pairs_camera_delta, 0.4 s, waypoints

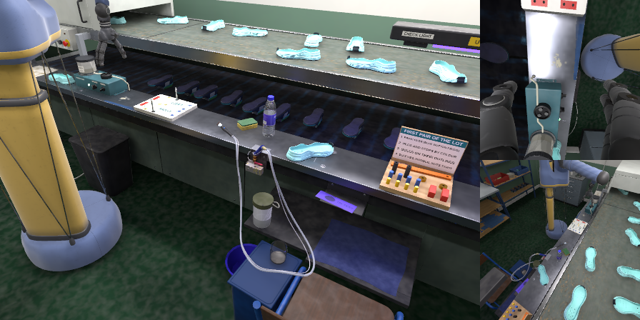R -763 -605 1922, -1 84 55, -51 46 -72, 152, tips 0 -92 176, 15 91 178, -15 91 178. Base. Camera 1562, 1 -83 -55

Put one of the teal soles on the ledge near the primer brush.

position x=+0 y=+0 z=+0 thumb thumb_x=+0 thumb_y=+0 thumb_z=+0 index index_x=+0 index_y=+0 index_z=+0 middle middle_x=+0 middle_y=+0 middle_z=+0 | base forward=-20 left=-29 turn_left=+12.2
